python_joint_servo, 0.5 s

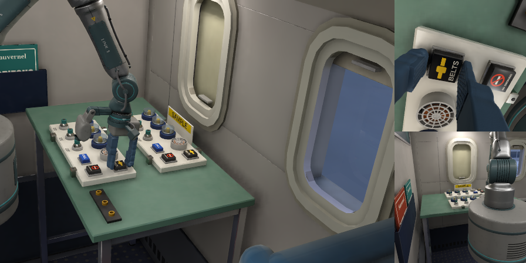R joints 23 36 120 -5 31 -108, 427 -176 41, -13 0 -99, -99 0 13, 43. Torso joints 159. Base. Camera -18 -1403 755, 47 78 -41, 88 -47 9
arm.servo_j([0.393, 0.620, 2.091, -0.084, 0.547, -1.892])
arm.gripper.move(0.043)
torso.move(0.159)
base.move(0.000, 0.000, 0.000)

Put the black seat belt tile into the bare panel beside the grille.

arm.servo_j([0.262, 0.511, 2.002, -0.028, 0.711, -1.812])
arm.gripper.move(0.071)
